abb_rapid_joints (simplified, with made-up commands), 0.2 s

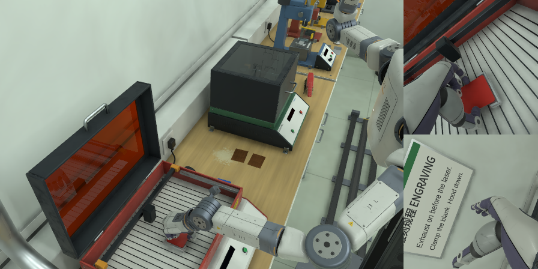R joints 75 64 1 125 51 -98 134, 432 -400 814, 90 41 16, 44 -87 -20, 96, tips 15 -12 123, 21 106 124, 4 106 125, -13 107 122, -28 104 102. L joints 51 43 -60 67 63 -43 9, 677 313 111, -2 -7 -100, -98 20 0, 33, tips 15 -14 113, 16 -79 114, 6 -45 62, -10 -42 56, -22 -41 51. Torso joints 821. Base. Camera 453 956 1078, 18 -75 -63, -97 -23 0
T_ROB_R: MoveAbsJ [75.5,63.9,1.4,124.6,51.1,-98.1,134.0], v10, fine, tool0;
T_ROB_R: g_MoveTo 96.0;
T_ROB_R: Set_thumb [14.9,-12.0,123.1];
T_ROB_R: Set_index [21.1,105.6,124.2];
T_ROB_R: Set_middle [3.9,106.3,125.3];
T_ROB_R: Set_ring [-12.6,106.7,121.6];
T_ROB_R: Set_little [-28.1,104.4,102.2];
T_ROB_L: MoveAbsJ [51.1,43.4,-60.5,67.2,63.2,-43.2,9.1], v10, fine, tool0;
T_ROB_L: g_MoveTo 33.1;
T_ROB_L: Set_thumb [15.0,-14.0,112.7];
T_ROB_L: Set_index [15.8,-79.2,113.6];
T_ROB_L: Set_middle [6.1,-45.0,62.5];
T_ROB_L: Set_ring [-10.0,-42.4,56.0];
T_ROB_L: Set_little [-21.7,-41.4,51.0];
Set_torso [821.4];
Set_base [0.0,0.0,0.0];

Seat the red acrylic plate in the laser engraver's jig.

T_ROB_L: MoveAbsJ [51.1,43.4,-60.4,67.1,63.3,-43.0,9.0], v10, fine, tool0;
T_ROB_L: g_MoveTo 30.1;
T_ROB_L: Set_thumb [15.0,-14.0,113.7];
T_ROB_L: Set_index [15.8,-78.2,113.6];
T_ROB_L: Set_middle [6.1,-45.0,62.4];
T_ROB_L: Set_ring [-10.5,-42.0,56.5];
T_ROB_L: Set_little [-21.0,-40.6,51.7];
Set_base [0.0,0.1,0.0];
